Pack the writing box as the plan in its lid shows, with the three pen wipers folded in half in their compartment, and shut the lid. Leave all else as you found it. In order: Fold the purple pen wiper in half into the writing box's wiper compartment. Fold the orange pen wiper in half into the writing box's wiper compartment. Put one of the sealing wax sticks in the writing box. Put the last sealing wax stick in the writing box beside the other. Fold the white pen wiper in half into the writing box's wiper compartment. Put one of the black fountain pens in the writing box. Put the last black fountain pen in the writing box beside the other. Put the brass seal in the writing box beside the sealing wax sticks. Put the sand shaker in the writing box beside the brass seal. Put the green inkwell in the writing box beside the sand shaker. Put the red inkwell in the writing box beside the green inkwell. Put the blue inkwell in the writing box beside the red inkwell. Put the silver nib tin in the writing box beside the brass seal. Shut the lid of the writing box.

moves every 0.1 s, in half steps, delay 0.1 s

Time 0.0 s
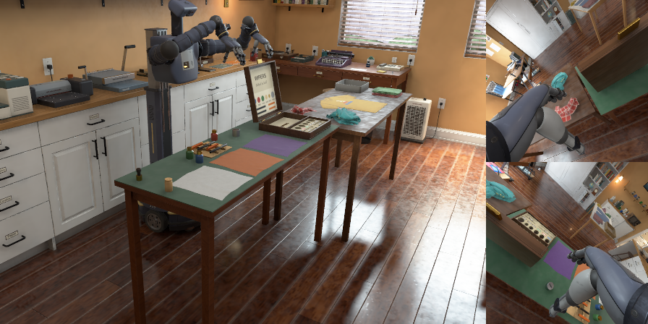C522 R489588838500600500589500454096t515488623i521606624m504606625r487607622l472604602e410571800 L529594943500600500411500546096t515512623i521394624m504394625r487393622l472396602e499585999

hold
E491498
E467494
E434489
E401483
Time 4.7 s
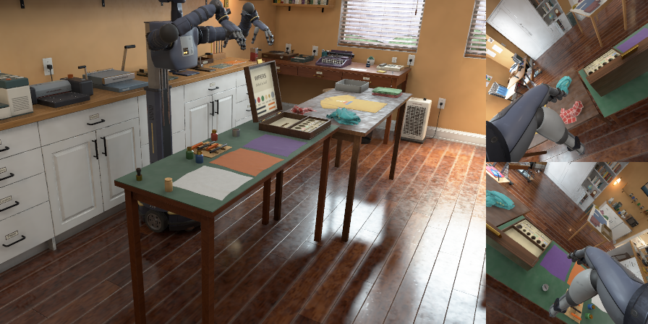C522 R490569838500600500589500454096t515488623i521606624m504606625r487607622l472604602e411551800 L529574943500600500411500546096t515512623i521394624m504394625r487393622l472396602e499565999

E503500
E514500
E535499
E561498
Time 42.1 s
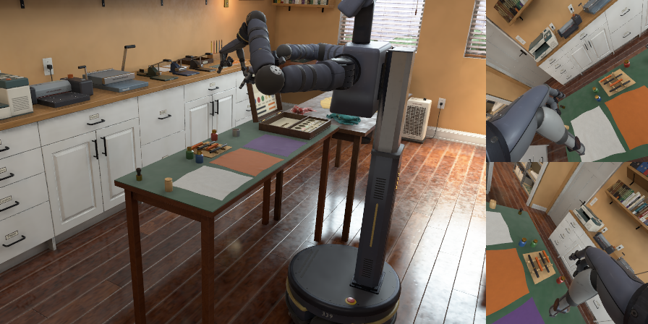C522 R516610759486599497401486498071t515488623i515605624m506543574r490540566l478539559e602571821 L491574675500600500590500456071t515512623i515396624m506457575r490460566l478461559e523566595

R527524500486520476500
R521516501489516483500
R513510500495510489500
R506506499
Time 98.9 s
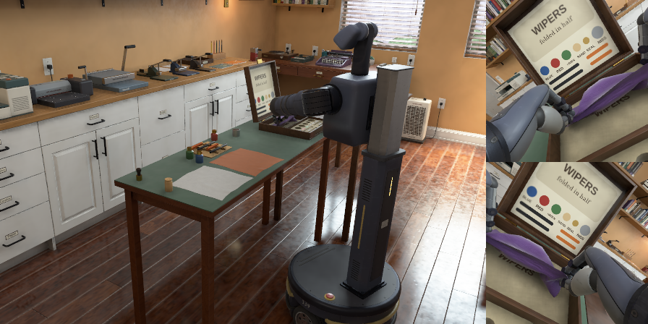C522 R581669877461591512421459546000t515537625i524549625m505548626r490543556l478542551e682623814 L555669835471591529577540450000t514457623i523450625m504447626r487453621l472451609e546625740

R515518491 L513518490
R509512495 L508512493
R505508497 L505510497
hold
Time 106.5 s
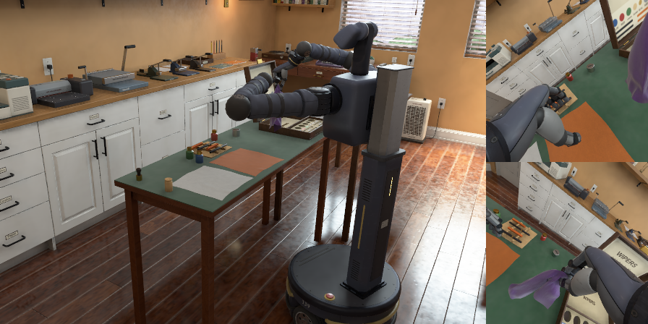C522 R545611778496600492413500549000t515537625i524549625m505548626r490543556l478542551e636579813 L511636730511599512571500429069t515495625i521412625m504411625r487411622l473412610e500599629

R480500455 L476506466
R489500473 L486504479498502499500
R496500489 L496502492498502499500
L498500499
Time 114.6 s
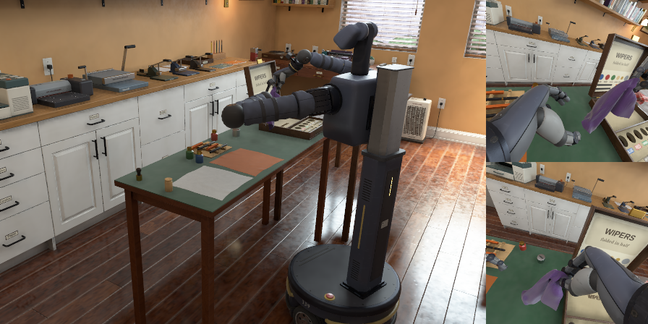C522 R545619809475593473427500569000t515537625i524549625m505548626r490543556l478542551e653594819 L525638769541562567585500448066t515493624i523413625m506412625r490460566l479461560e494611650

hold
hold
hold
L503502503501500498500t500501500i500499500
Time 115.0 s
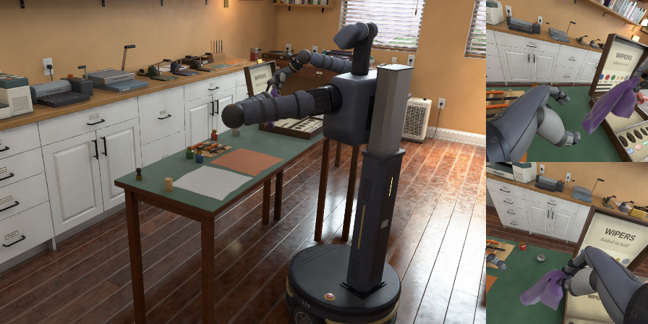C522 R545619809475593473427500569000t515537625i524549625m505548626r490543556l478542551e653594819 L525638769541562567585500448066t515493624i523413625m506412625r490460566l479461560e494611650

L503506505503500497500t500503500i500497500m500497500
L507512511505500497500
L510516516508500496500t500504500i500497500m500496500
L513522518509500495500t500504500i500497500
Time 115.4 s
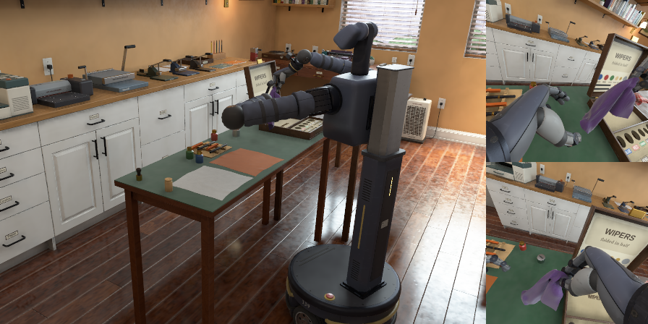C522 R545619809475593473427500569000t515537625i524549625m505548626r490543556l478542551e653594819 L527641771542558569585500448072t515496624i523409625m506409625r490460566l479461560e494614652

L516524521511500493500t500504500i500496500m500497500
L517524524511500493500
L516522525508500496500i500499500
L516522525505500497500m500499500
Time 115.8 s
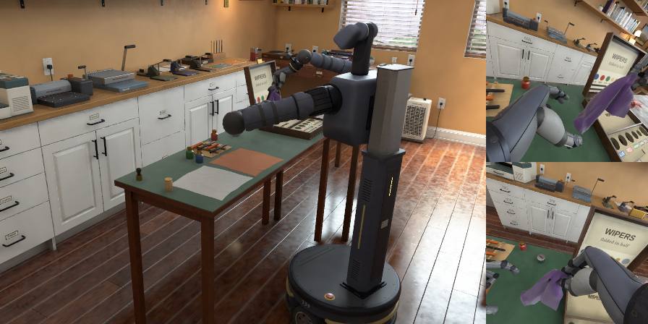C522 R545619809475593473427500569000t515537625i524549625m505548626r490543556l478542551e653594819 L530645777545552573585500448079t515500624i523406626m506406625r490460566l479461560e495621656

L516520525505500497500
L518520525e505522529
L517520527504498498500e505522529
L517520527
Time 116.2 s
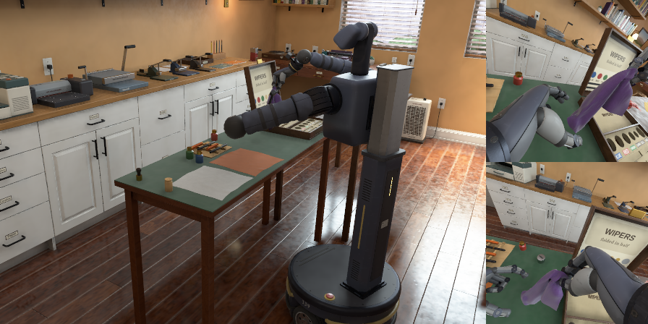C522 R545619809475593473427500569000t515537625i524549625m505548626r490543556l478542551e653594819 L534650782546548575585500448079t515500624i523406626m506406625r490460566l479461560e496626662

L517518527503500497500
L516514525
L514512521
L510510513
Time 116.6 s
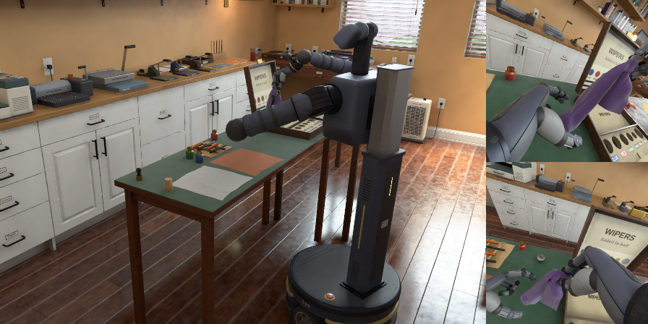C522 R545619809475593473427501569000t515537625i524549625m505548626r490543556l478542551e653594819 L537653788546547575585499448079t515500624i523406626m506406625r490460566l479461560e498631668

L505506509
hold
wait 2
Lt500495500i500504500m500505500
hold
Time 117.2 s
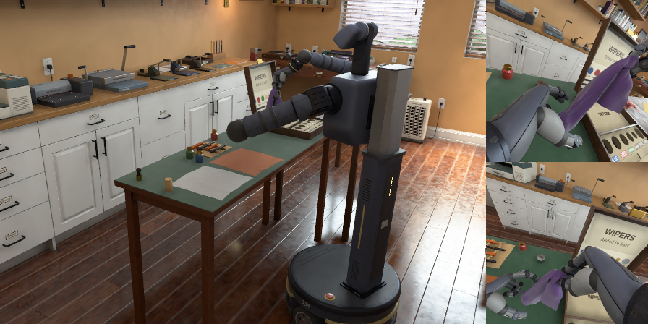C522 R545619809475593473427500569000t515537625i524549625m505548626r490543556l478542551e653594819 L538654789546547575585499448079t515500624i523406626m506406625r490460566l479461560e498632669

Lt500495500i500504500m500505500
Lt500496500i500504500m500505500
Lt500496500i500504500m500505500
Lt500496500i500504500m500505500
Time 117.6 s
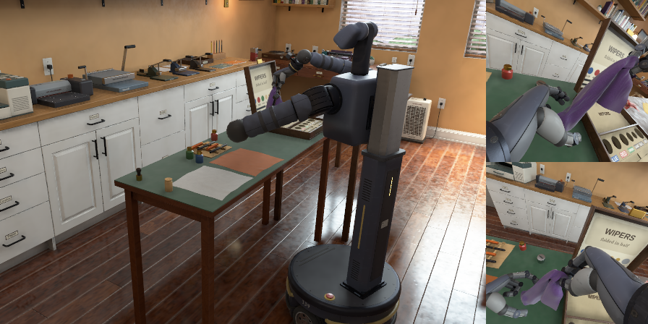C522 R545619809475593473427500569000t515537625i524549625m505548626r490543556l478542551e653594819 L538654789546547575585499448066t515494624i523412625m506413625r490460566l479461560e498632669

Lt500496500i500505500m500505500
Lt500496500m500505500
Lt500496500i500505500m500505500
Lt500496500i500505500m500505500
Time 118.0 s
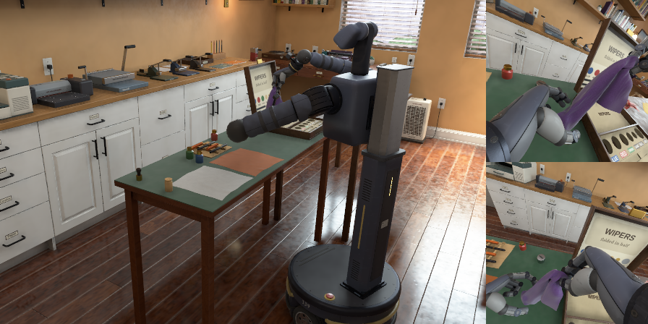C522 R545619809475593473427500569000t515537625i524549625m505548626r490543556l478542551e653594819 L538654789546547575585499448055t515489624i523417625m506420625r490460566l479461560e498632669

Lt500496500i500505500m500505500
Lt500496500i500505500m500505500
Lt500496500i500505500m500505500
Lt500496500i500505500m500505500
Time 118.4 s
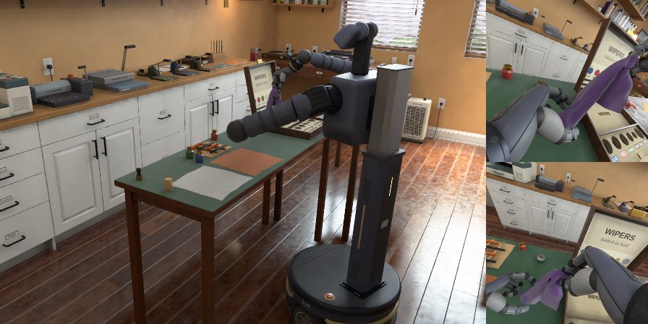C522 R545619809475593473427500569000t515537625i524549625m505548626r490543556l478542551e653594819 L538654789546547575585499448044t515484624i523424626m506426625r490460566l479461560e498632669

Lt500496500i500505500m500505500
Lt500496500i500505500m500505500
Lt500495500i500505500m500505500
Lt500495500i500505500m500505500
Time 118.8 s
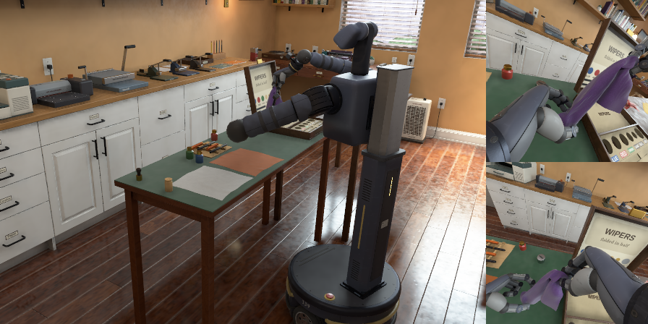C522 R545619809475593473427500569000t515537625i524549625m505548626r490543556l478542551e653594819 L538654789546547575585499448033t515480624i523430626m506432625r490460566l479461560e498632669

Lt500495500i500505500m500505500
Lt500495500i500506500m500505500
Lt500495500i500506500m500505500
Lt500495500i500506500m500505500
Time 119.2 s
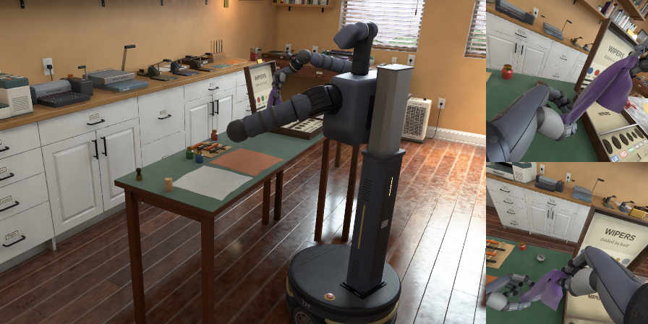C522 R545619809475593473427500569000t515537625i524549625m505548626r490543556l478542551e653594819 L538654789546547575585499448020t515473625i523437626m506439625r490460566l479461560e498632669

Lt500495500i500506500m500505500
Lt500495500i500506500m500505500
Lt500495500i500506500m500506500
Lt499495500i500506500m500506500
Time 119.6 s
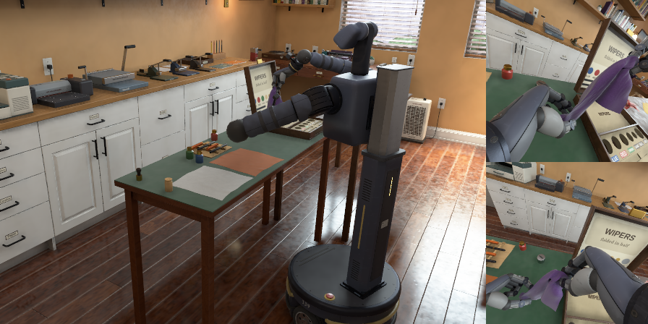C522 R545619809475593473427500569000t515537625i524549625m505548626r490543556l478542551e653594819 L538654789546547575585499448007t516467625i524445626m506445626r490460566l479461560e498632669

Lt499494500i500507499m500506500
Lt500494500i500506499m500505500
Lt500493499m500504499
Lt500494499i499502499m500503498
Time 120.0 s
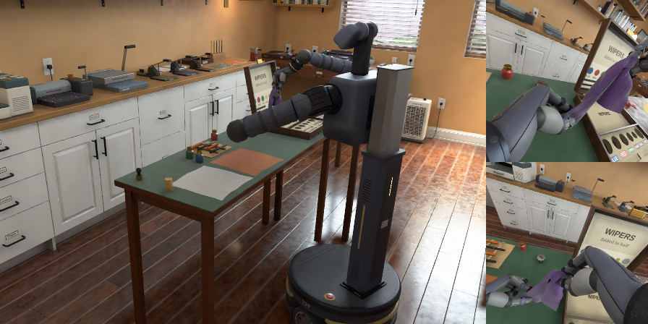C522 R545619809475593473427500569000t515537625i524549625m505548626r490543556l478542551e653594819 L538654789546547575585499448000t515464626i524450625m507450627r490460566l479461560e498632669

Lt501484494i498507497m499509495r500499498l500500499
Lt503474489i496512495m498514492r500500497l500500497
Lt504467484i495516493m497517490r500500497
Lr500500497l501500497
